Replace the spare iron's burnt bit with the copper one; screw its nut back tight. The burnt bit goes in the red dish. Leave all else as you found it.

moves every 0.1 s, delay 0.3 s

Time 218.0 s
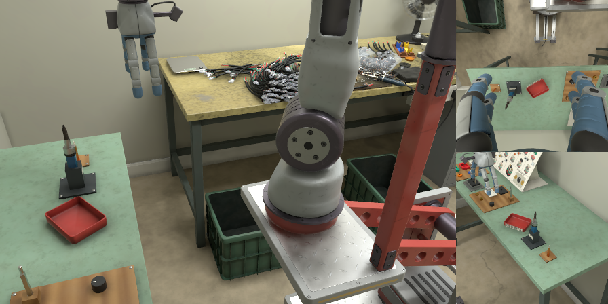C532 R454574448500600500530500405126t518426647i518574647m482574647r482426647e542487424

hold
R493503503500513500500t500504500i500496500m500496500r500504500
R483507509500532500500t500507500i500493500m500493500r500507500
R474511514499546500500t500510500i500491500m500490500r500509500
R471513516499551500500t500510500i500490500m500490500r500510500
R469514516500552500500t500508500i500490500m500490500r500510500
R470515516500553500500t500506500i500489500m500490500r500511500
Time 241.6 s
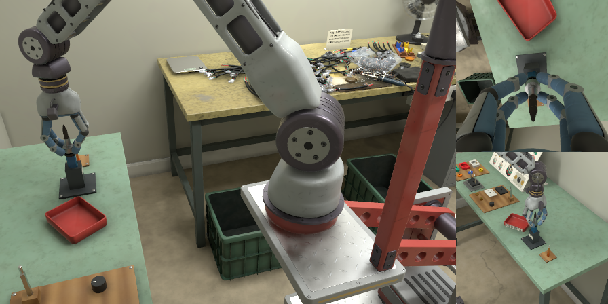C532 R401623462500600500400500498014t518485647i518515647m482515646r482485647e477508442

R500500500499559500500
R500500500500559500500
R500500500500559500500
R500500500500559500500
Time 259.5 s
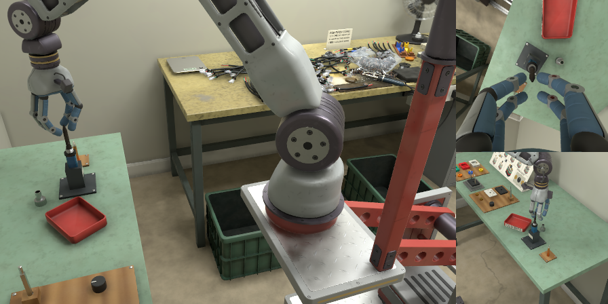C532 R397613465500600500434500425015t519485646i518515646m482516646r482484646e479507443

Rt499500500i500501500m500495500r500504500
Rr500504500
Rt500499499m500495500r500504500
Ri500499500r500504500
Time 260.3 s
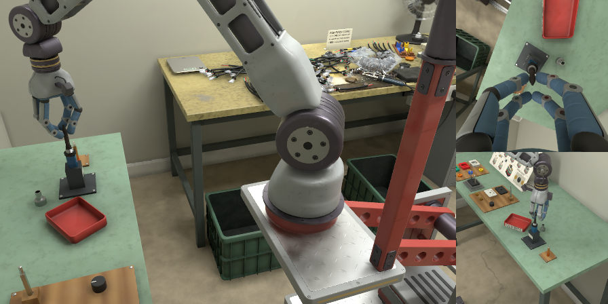C532 R397613465500600500434500425009t518489646i518514647m482506647r482492647e479507443

R500499500i500481491
R500492500
R500483500i500482492
R500475500
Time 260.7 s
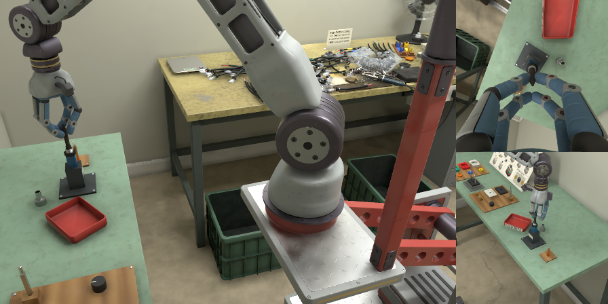C532 R397613465500600500434500425004t518491646i518511646m482505645r482494645e479507443

R500473499
R501474496
R504478491
R507486484
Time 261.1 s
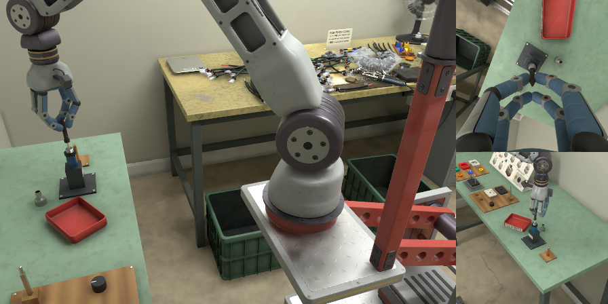C532 R397606465500600500434500425004t518491646i518511646m482505645r482494645e482505442

R511495476
R515501465
R519503457
R521504452
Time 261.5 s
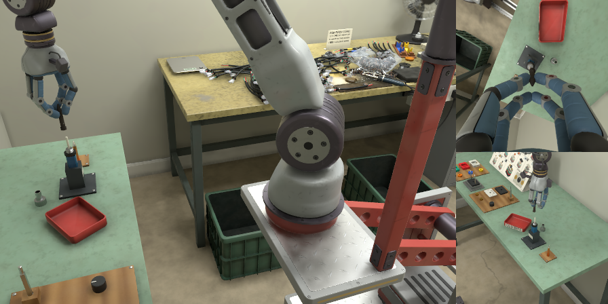C532 R399598460500600500434500425004t518491646i518511646m482505645r482494645e486502438

R522505451
R520507453
R518511457
R516520464
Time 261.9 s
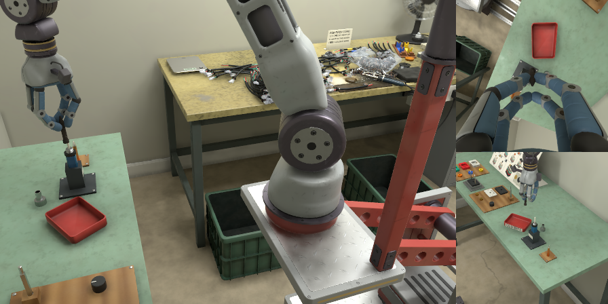C532 R407600443500600500434500425004t518491646i518511646m482505645r482494645e494497431

R513529471
R508538481
R504543490500501500500
R502545497
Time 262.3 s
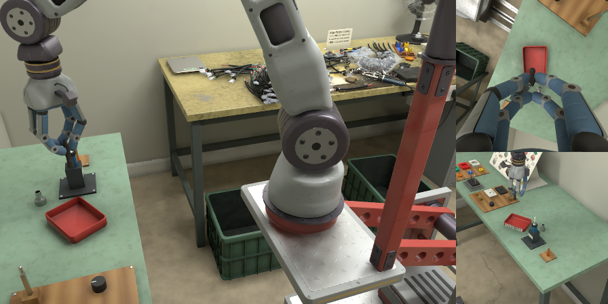C532 R414606426500600500434500425004t518491646i518511646m482505645r482494645e496496425

R501543499
R500534500
R500523500
R500511500
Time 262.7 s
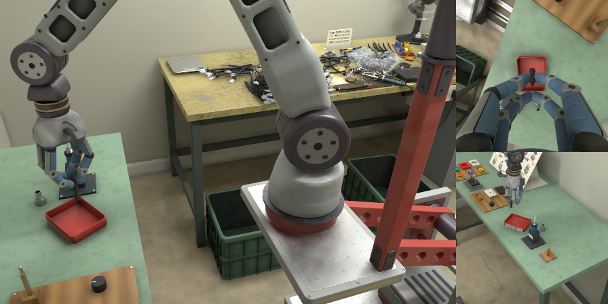C532 R416623422500600500433500425004t518491646i518511646m482505645r482494645e487500424

hold
hold
hold
R500507501i500484493m500484492r500515492
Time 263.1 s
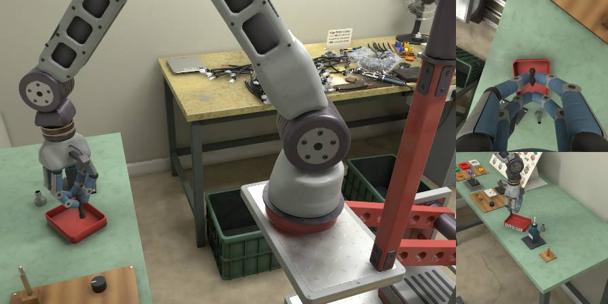C532 R416632422500600500433500425004t518491646i518511646m482505645r482494645e484502424

R500514501t500510495i500486494m500486493r500513493
R500518501t500509496i500488495m500488494r500512494
R500517500t500508497i500489496m500489495r500511496
R500517500t500507497i500490496m500490495r500510496
R500514500r500509496
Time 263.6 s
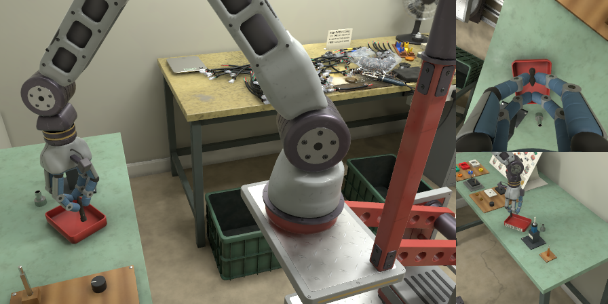C532 R416636422500600500433500425005t518491646i518511646m482505646r482494645e481504424

R498508502i500490496m500491496
R496502504t500507497i500491496
R493501506
R492502508t500506498r500508496
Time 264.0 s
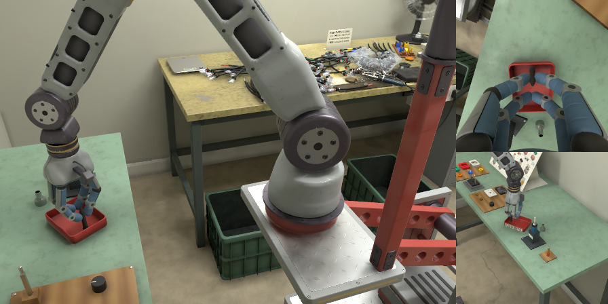C532 R416642422500600500433500425005t518491646i518512646m482505646r482494646e477507424

R491504509m500491496
R490505509
R490507508
R491508508
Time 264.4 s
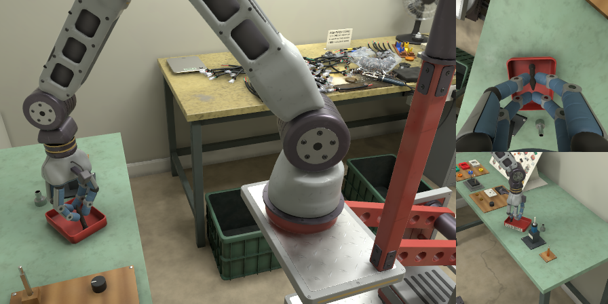C532 R413642425500600500433500425005t518491646i518512646m482505646r482494646e475508426

R493508506i500494498r500508497
R495507505
R497505503t500499501i500502502m500500501r500500501
R498503502t500495502i500504503m500507501r500495501
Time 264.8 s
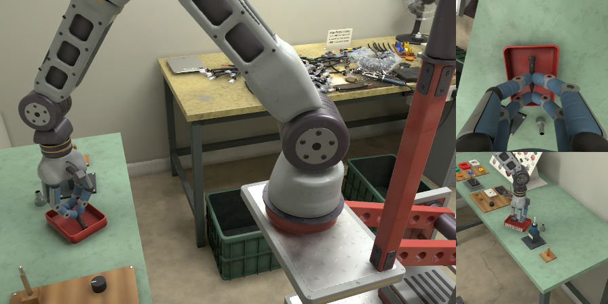C532 R409645428500600500433500425000t518494645i518507644m482504645r482495645e471511427

R499502500t500492501i500507501m500509500r500492500
Rt500490501i500508501m500510500r500491500
hold
hold
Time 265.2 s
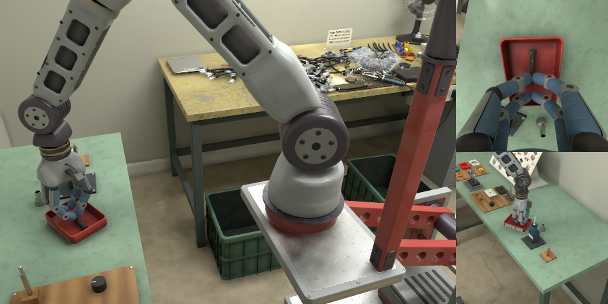C532 R408647429500600500434500425002t518491646i518510646m482508647r482491647e470512428

Rt500499500i500502500
hold
hold
R500487500
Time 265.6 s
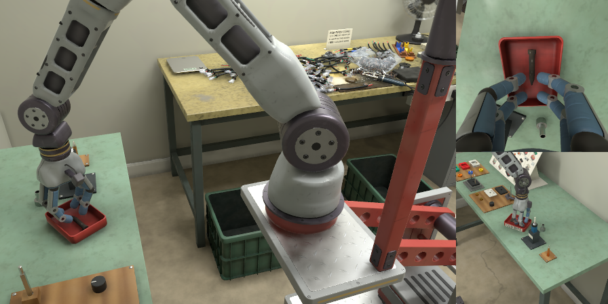C532 R408647429500600500433500425018t518483647i518517647m482517647r482483647e470512428

R500473500
R500457500
R500450500t500501500i500499500m500499500r500501500
R500445500
R499447501
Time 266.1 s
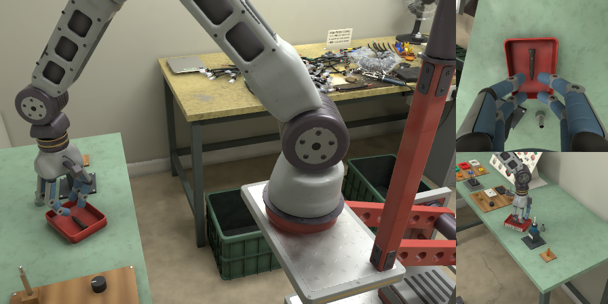C532 R408638429500600500433500425018t518483647i518517647m482517647r482483647e476508428

R498451507
R495457515
R492468527
R488479537
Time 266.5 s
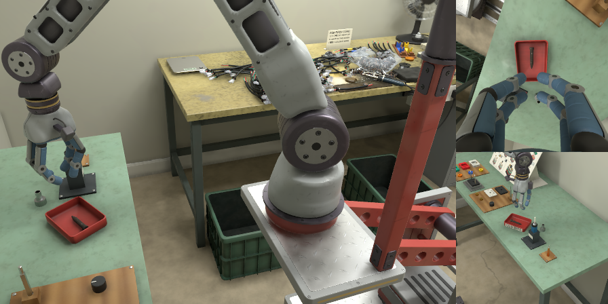C532 R408616430499600500433500425017t518484647i518516647m482516647r482484647e487500428

R486490545
R485496549
R484499553
R484501554
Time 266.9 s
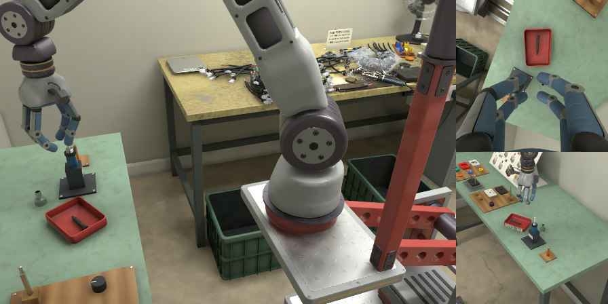C532 R403606444500600500433500425017t518484647i518516647m482516647r482484647e488500433

R483501555
R483500554
R484500552
R485501549
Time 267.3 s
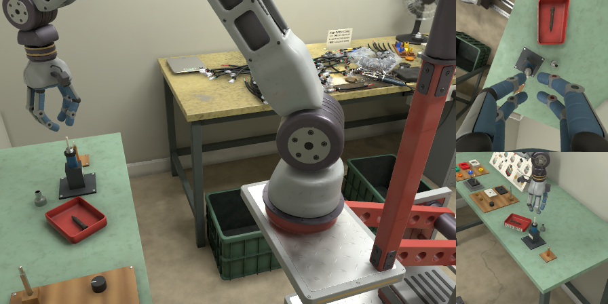C532 R397605466500600500433500425017t518484647i518516647m482516647r482484647e481506442

R487507543
R489514536
R492525525
R495534516
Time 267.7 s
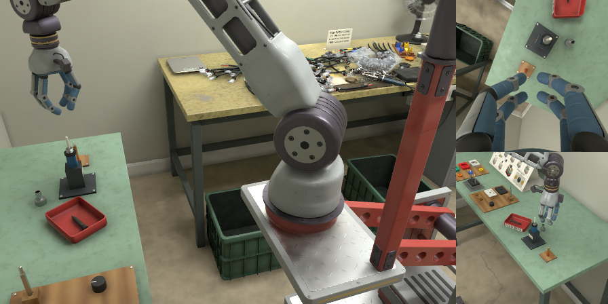C532 R391606486500600500433500425017t518484647i518516647m482516647r482484647e474513453

R498541506
R500542502
R500534500
R500524500
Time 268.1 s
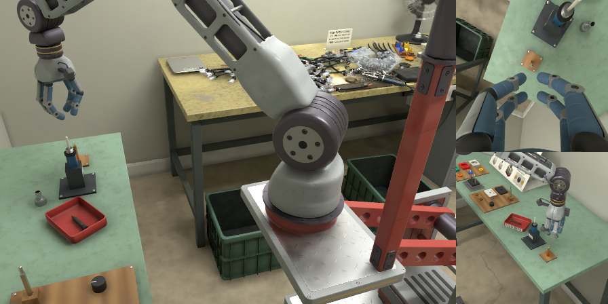C532 R388619494500600500433500425017t518484647i518516647m482516647r482484647e469521458

R500511500
hold
R500500500
hold
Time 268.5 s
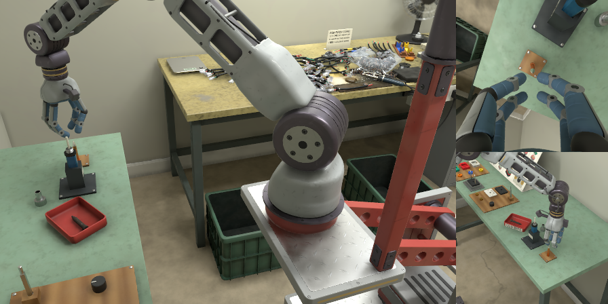C532 R388630494500600500433500425017t518484647i518516647m482516647r482484647e466524459

R500502500
R499508500
R498515500
R498519499
R499519499
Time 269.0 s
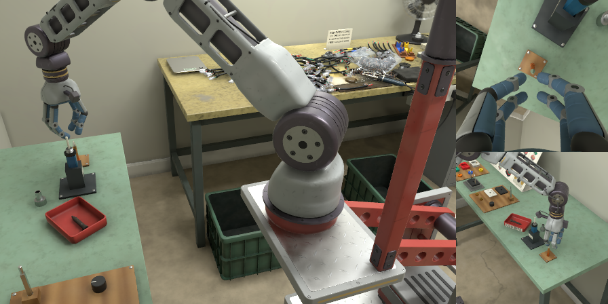C532 R388630494500600500433500425017t518484647i518516647m482516647r482484647e465525459

R499518500
R500514500t500502500i500498500m500498500r500502500
R500508500t500506500i500495500m500495500r500505500
R500503500500499500500i500495500m500495500r500505500
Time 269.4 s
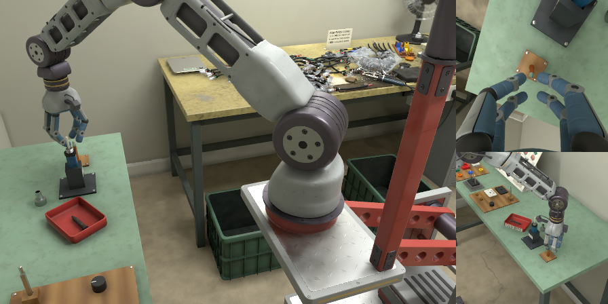C532 R388638494500600500433500425017t518484647i518516647m482516647r482484647e463528460

Rt500506500i500495500m500494500r500505500
R500500500500500500500t500501500i500498500m500494500r500505500
Ri500500499m500494500r500505500
Rm500495500r500505500
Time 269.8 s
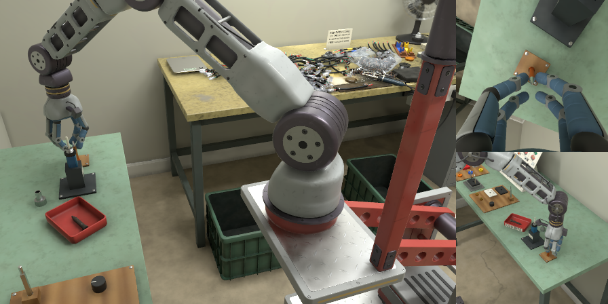C532 R387641494500600500434500425008t518489647i518513647m482512647r482488647e462529461

Rt500506498i500493498m500495498r500504498
Rt500511496i500485495m500489494r500511494
Rt500515493i500479491m500482489r500518490
Rt500515493i500479490m500482490r500518490
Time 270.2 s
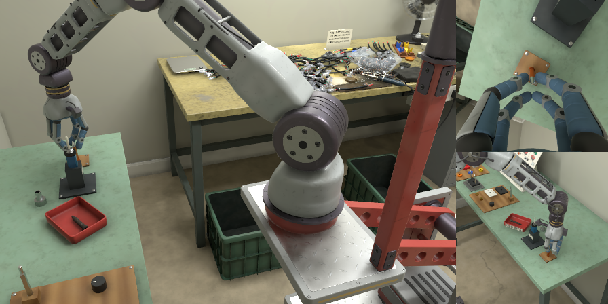C532 R387641494500600500434500425008t518489647i518513647m482506647r482493647e462529461

Rt500515493i500479490
hold
R500498500
R500493500
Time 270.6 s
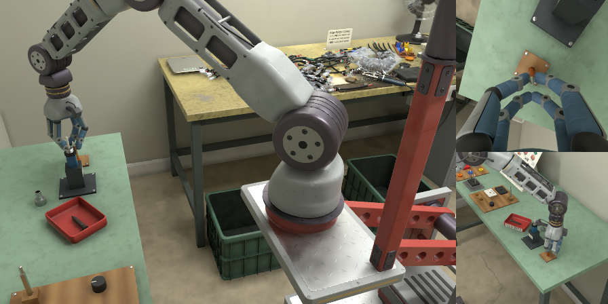C532 R387641494500600500434500425004t518491647i518511647m482505646r482494646e462529461

R500485500
R500473500
R500463500
R500453500
R500449500
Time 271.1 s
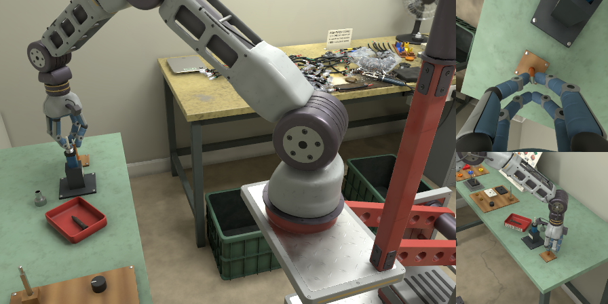C532 R388637494500600500434500425004t518491647i518511647m482505646r482494646e464527460

R500448499
R500453497
R503459490
R507467481
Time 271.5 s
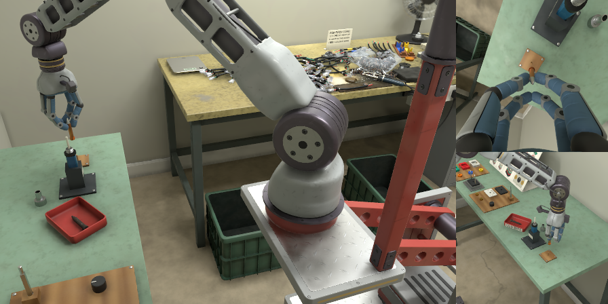C532 R388618494500600500434500425004t518491647i518511647m482505646r482494646e469520457

R510478470
R512488463
R514496459
R514499458
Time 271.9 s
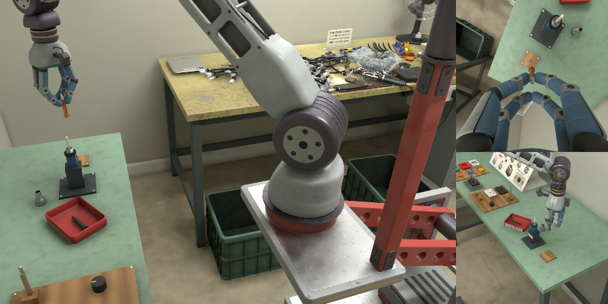C532 R390602488500600500434500425004t518491647i518511647m482505646r482494646e475513452

R512500464
R509501472
R506506482
R503509490
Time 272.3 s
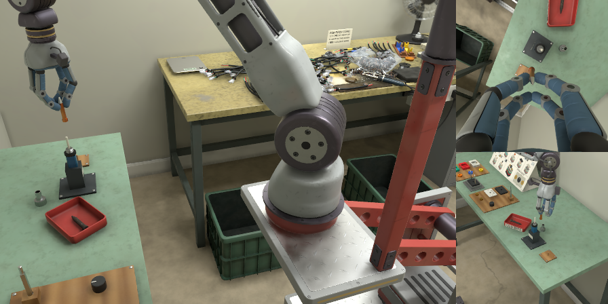C532 R395600472500600500434500425004t518491647i518511647m482505646r482494646e481506444

R502507496
hold
hold
hold
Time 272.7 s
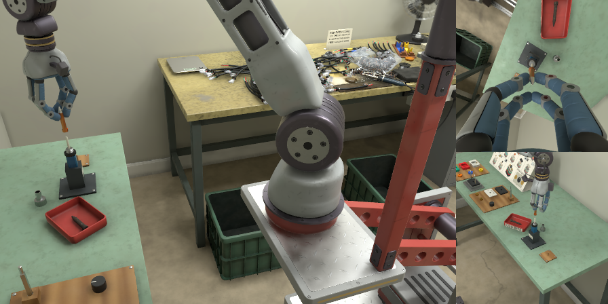C532 R397603465500600500434500425004t518491647i518511647m482505646r482494646e482505441

R499502502
R498503502
R498504502
R500504501
R500505500
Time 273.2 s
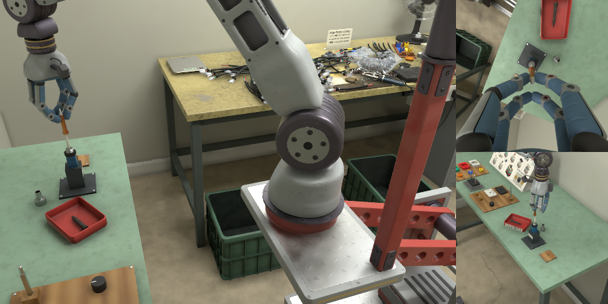C532 R397603465500600500434500425004t518491647i518511647m482505646r482494646e482505442

R500504500
R500504500
R500503500
R500504500
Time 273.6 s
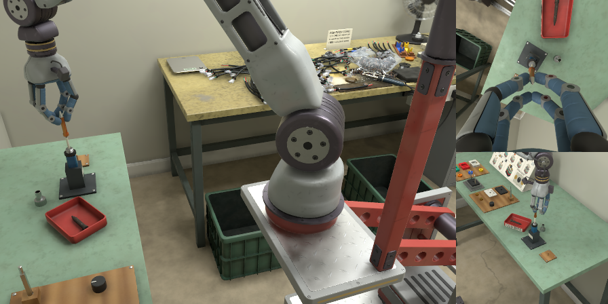C532 R397605466500600500434500425004t518491647i518511647m482505646r482494646e481505442

R500505500
hold
hold
R501500499
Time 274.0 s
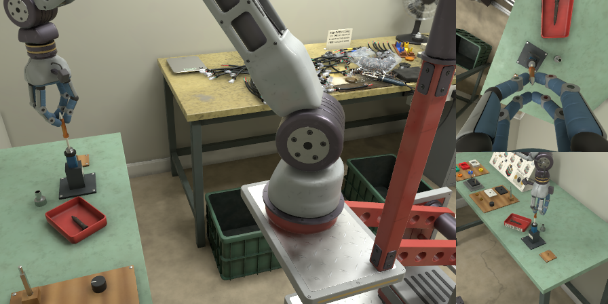C532 R397606466500600500434500425004t518491647i518511646m482505646r482494646e481506442

R501496499
R500493500
R500491500
R500493500
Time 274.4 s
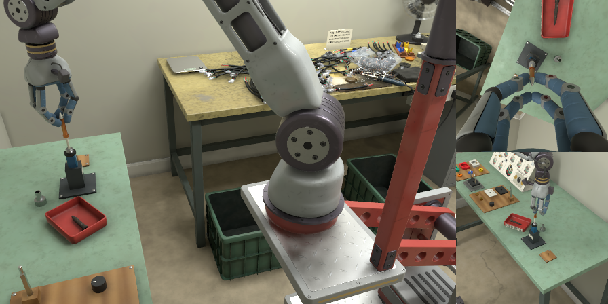C532 R397605466500600500434500425004t518491647i518511646m482505646r482494646e481505442

hold
Ri500478490
hold
hold
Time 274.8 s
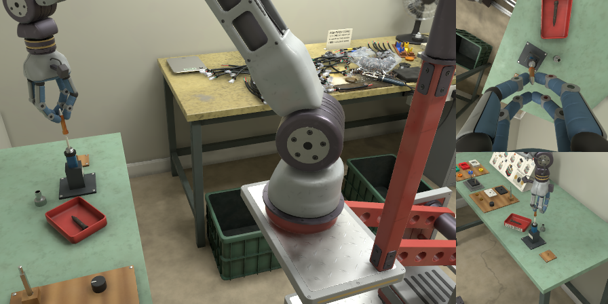C532 R397603466500600500434500425004t518491647i518511646m482505646r482494646e482505442

R500502500
R500503500
R500504500
R500504500
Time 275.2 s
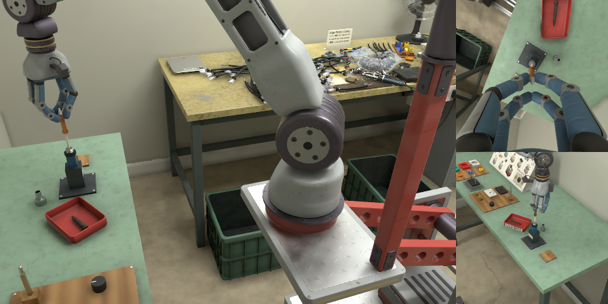C532 R397603466500600500434500425004t518491647i518511647m482505646r482494646e482505442

R500504500
R500504500
R500504500
R500504499
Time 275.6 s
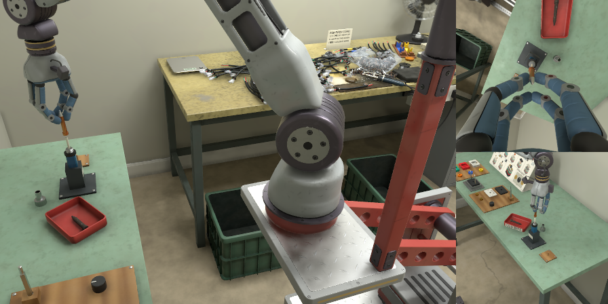C532 R397604466500600500434500425004t518491647i518511647m482505646r482494646e481505442

R500504499
R500504500
hold
hold
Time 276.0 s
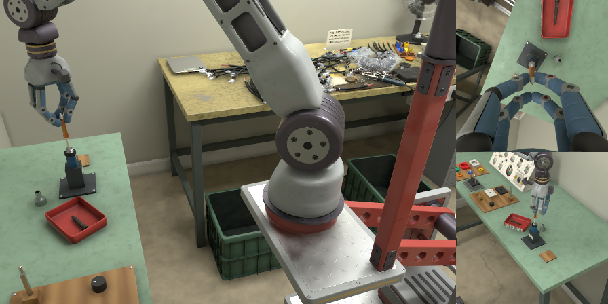C532 R397606465500600500434500425004t518491647i518511647m482505646r482494646e481506442

hold
R500507500
R501514500t500514494i500478489
R501518500
R500514500t500511495i500483492m500487493r500513493
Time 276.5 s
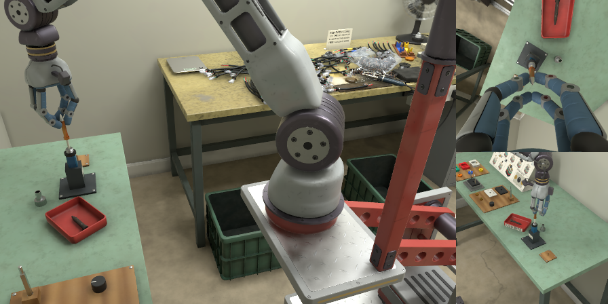C532 R397607466500600500434500425004t518491647i518511647m482505646r482494646e481506442

R500509500t500504498i500494498m500495498r500505498
Rt500500499i500501500m500501500r500499500
hold
Rt500499500i500501500
